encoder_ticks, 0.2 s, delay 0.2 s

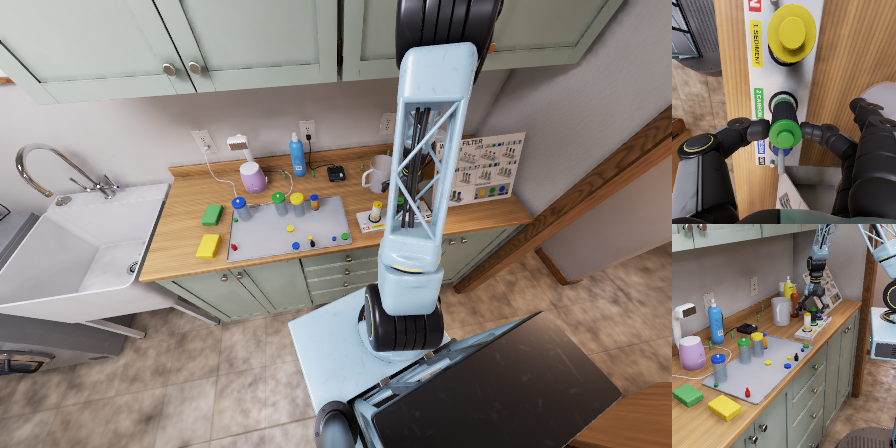R joints 22 28 -20 124 21 30 -47, 471 -331 1001, 2 0 -100, 98 -19 2, 32, tips 0 -28 158, 30 94 176, 0 28 160, -30 95 176. Torso joints 591. Camera 6 173 1733, 53 -24 -81, -41 -91 0
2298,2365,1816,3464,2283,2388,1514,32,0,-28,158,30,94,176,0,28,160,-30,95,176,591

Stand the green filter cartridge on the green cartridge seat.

2298,2365,1817,3464,2284,2387,1513,34,0,-29,158,30,95,176,0,29,160,-30,95,176,591
